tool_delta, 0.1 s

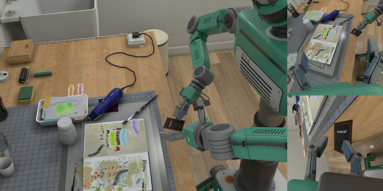R 92 1067 1106, -57 53 -63, 35 85 39, 34. L 72 759 740, -40 51 76, 88 -2 48, 116. Base. Camera 1851, -3 65 76, 100 5 0

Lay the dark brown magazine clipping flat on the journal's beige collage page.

R501516468509500500500 L500500500500500500500 B500500500
